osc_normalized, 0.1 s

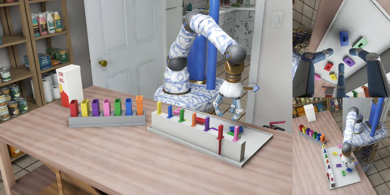R 371 430 1058, -7 -6 -100, 100 -1 -7, 47, tips 0 -32 146, 27 16 146, -27 16 146. Base. Camera 1478 846 1611, -74 -55 -38, -59 81 -4

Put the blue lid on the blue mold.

[-0.009, 0.029, -0.064, -0.005, 0.007, 0.031, 0.33, 0.000, 0.000, 0.000, 0.000, 0.000, 0.000, 0.000, 0.000, 0.000, 0.000, 0.000, 0.000]
